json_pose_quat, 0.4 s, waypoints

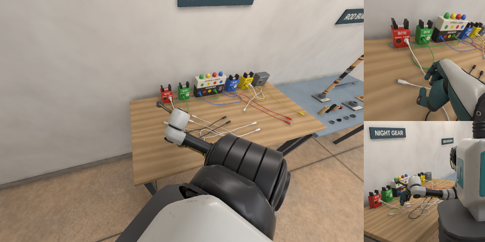R 370 -407 77, 38 7 -92, 18 -98 0, 11, tips 17 29 106, 17 66 108, 7 43 74, -10 40 66, -22 39 60. Base. Head -51 49. Camera 50 -61 627, 40 -52 -76, -78 -62 2
{"arm": {"position": [0.370, -0.407, 0.077], "rotation": [0.018, -0.976, -0.090, -0.199], "gripper": 0.011, "thumb": [0.017, 0.029, 0.106], "index": [0.017, 0.066, 0.108], "middle": [0.007, 0.043, 0.074], "ring": [-0.010, 0.040, 0.066], "little": [-0.022, 0.039, 0.060]}, "base": [0.000, 0.000, 0.000], "head": [-0.897, 0.849]}

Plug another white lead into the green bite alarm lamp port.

{"arm": {"position": [0.369, -0.409, 0.076], "rotation": [0.019, -0.976, -0.090, -0.200], "thumb": [0.017, 0.028, 0.106], "index": [0.017, 0.067, 0.108], "little": [-0.021, 0.039, 0.060]}, "base": [-0.026, -0.053, 0.015]}
